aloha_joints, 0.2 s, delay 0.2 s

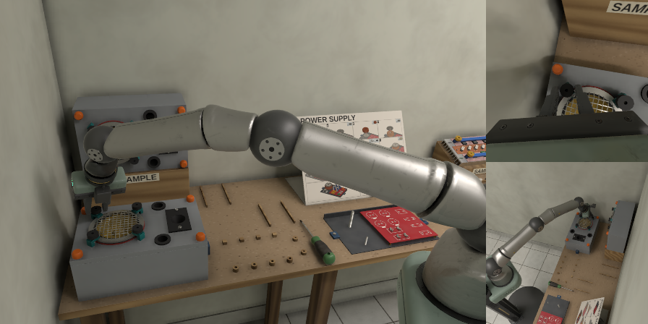R joints -3 71 -1 36 -14 52 52, 852 -5 158, 38 -19 -90, -65 -75 -11, 29. Torso joints 566. Base. Camera 295 597 670, 26 -85 -45, -95 -31 4
[-0.057, 1.235, -0.020, 0.622, -0.245, 0.910, 0.901, 0.26, 0.566, 0.000, 0.000, 0.000]

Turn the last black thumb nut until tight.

[-0.020, 1.239, 0.102, 0.616, -0.377, 0.925, 0.066, 0.35, 0.566, 0.000, 0.000, 0.000]
